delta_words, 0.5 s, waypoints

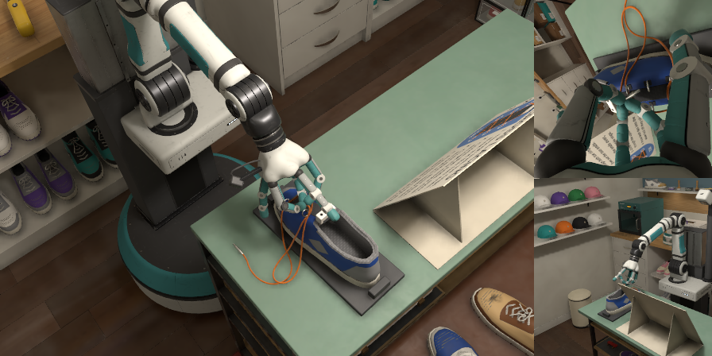R -5 979 624, 37 82 -43, 57 16 81, 2, tips 0 -8 134, 94 -30 143, 7 8 134, -6 7 134, -100 -32 140. Base. Camera 1114, -7 81 58, 100 8 0

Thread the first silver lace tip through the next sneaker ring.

R right 10 down 11 away 13 tipnear 15 ccw 8 tipright 2 close 2t500505496i500500500m496495496r503497497l498499498 B500500500
